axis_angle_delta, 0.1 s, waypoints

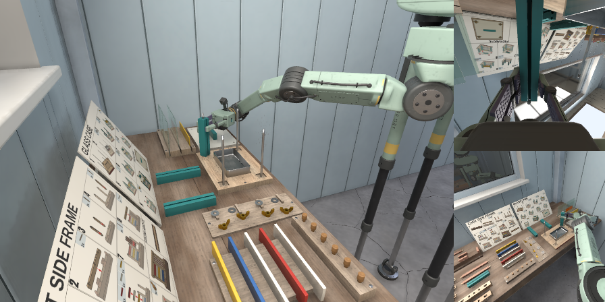R 743 -438 861, 82 57 0, -57 82 0, 29. Base. Camera 1004 507 1252, -31 -84 -45, -94 35 -1

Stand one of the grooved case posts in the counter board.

position: 0.0 0.0 0.0; rotation: -0.94 -0.25 0.24 0.5; gripper: 0.1
base: 0.0 0.0 0.0
